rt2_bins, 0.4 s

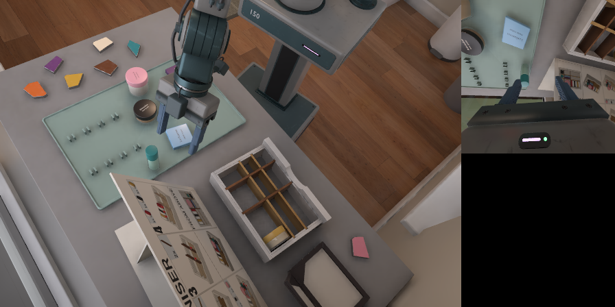R 655 65 129, 38 8 -92, -6 100 6, 71. Camera 904 291 721, -44 -18 -88, -60 78 14

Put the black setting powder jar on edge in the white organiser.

0 125 84 127 148 153 82 94
